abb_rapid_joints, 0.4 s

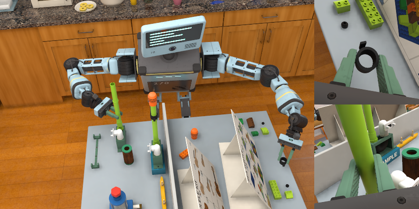R joints 145 106 -117 134 -22 28 -78, 418 -283 186, 55 83 -10, 84 -55 1, 23. L joints 128 65 -108 58 -43 48 -56, 668 541 67, 63 -37 -68, -50 -86 0, 32. Torso joints 331. Base. Camera 1679 -35 1514, -71 -2 -71, 2 100 -5
T_ROB_R: MoveAbsJ [145.0,106.0,-116.5,133.7,-21.6,28.3,-77.7], vmax, fine, tool0;
T_ROB_R: g_MoveTo 23.2;
T_ROB_L: MoveAbsJ [128.2,65.4,-107.5,57.8,-43.5,48.4,-56.2], vmax, fine, tool0;
T_ROB_L: g_MoveTo 32.2;
Set_torso [331.3];
Set_base [0.0,0.0,0.0];

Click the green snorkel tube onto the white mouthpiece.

T_ROB_R: MoveAbsJ [145.5,106.0,-119.5,133.2,-20.2,28.1,-81.4], vmax, fine, tool0;
T_ROB_R: g_MoveTo 1.3;
T_ROB_L: MoveAbsJ [128.2,65.4,-107.5,57.8,-43.5,48.4,-56.3], vmax, fine, tool0;
T_ROB_L: g_MoveTo 31.9;
Set_base [-0.1,0.1,0.0];
